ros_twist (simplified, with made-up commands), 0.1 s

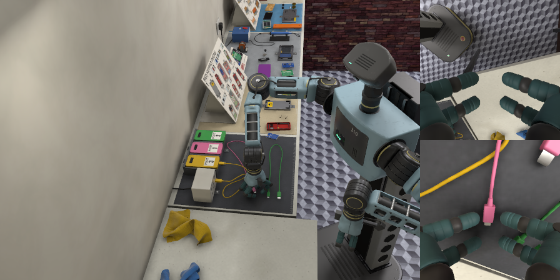R 437 -129 -2, -1 7 -100, -100 -10 0, 22, tips 19 -19 109, 19 19 109, -19 19 109, -19 -19 109. L 313 318 200, 0 0 -100, 70 71 0, 26, tips 19 21 109, 19 -21 109, -19 -21 109, -19 21 109. Base. Camera 844 914 1321, -17 -73 -66, -94 31 -11

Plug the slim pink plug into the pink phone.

right_twist: {linear: {x: 0.006, y: -0.095, z: 0.021}, angular: {x: -0.05, y: -0.04, z: 0.09}}
right_gripper: {position: 0.023}
right_thumb: {thumb_x: 0.000, thumb_y: 0.000, thumb_z: 0.000}
right_index: {index_x: 0.000, index_y: 0.000, index_z: 0.000}
right_middle: {middle_x: 0.000, middle_y: 0.000, middle_z: 0.000}
right_ring: {ring_x: 0.000, ring_y: 0.000, ring_z: 0.000}
left_twist: {linear: {x: 0.000, y: 0.000, z: 0.000}, angular: {x: 0.00, y: 0.00, z: 0.00}}
left_gripper: {position: 0.025}
left_thumb: {thumb_x: 0.000, thumb_y: 0.000, thumb_z: 0.000}
left_index: {index_x: 0.000, index_y: 0.000, index_z: 0.000}
left_middle: {middle_x: 0.000, middle_y: 0.000, middle_z: 0.000}
left_ring: {ring_x: 0.000, ring_y: 0.000, ring_z: 0.000}
cmd_vel: {linear: {x: 0.000, y: 0.000}, angular: {z: 0.00}}
